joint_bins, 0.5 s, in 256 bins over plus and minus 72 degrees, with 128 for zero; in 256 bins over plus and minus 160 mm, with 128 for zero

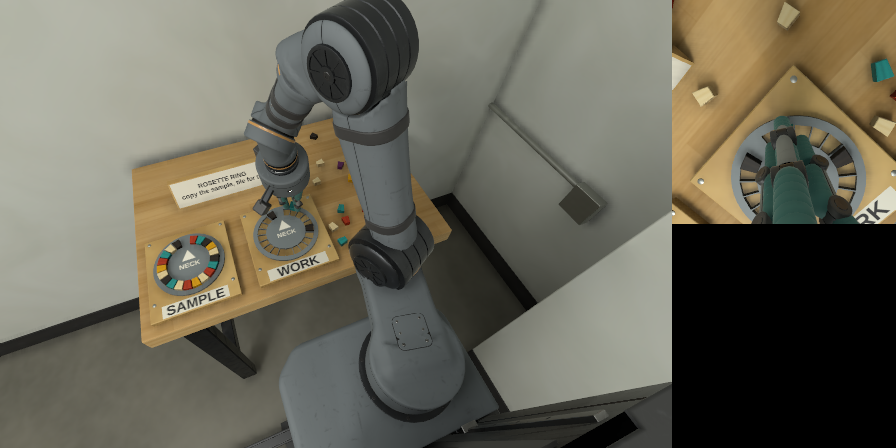R joints 12 -40 10 136 -31 30 46, 499 62 53, 24 -7 -97, -9 -99 5, 17. Torso joints 678. Base. Head -22 56. Camera 6 142 680, 52 -21 -83, -37 -93 0

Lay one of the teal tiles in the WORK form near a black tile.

127 129 132 131 123 122 137 23 128 128 128 128 128 128
